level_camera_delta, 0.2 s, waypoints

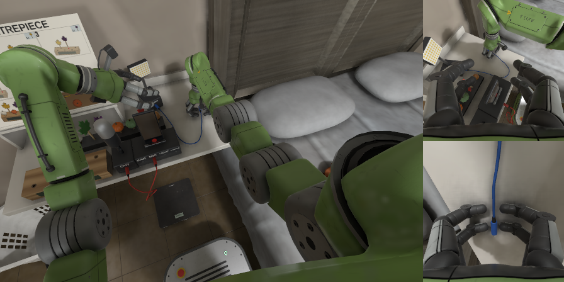R -49 673 607, 0 100 0, -99 0 -16, 19, tips 18 -18 130, 18 17 130, -18 18 130, -18 -17 130. L -200 389 439, 52 67 54, 72 0 -70, 68, tips 19 42 147, 18 -42 146, -18 -42 146, -18 42 146. Base. Camera 670, 0 83 56, 100 0 0

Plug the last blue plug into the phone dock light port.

R500501500500500500493t500504501i500496501m500496501r500504501 L500500500500500500491t500495500i500505500m500505500r500495500 B500500500
